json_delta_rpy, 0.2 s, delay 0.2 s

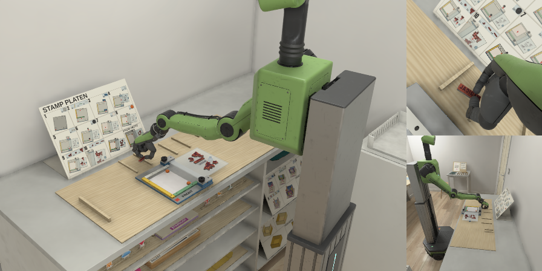R 675 -76 41, -1 1 -100, 98 17 0, 1, tips 17 35 106, 18 57 108, 7 44 63, -10 42 56. Base. Camera -454 1126 1067, 50 -72 -49, -81 -58 2

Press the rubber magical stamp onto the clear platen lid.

{"arm": {"position": {"x": -0.1, "y": -0.3, "z": 17.6}, "grip": 0.00}}
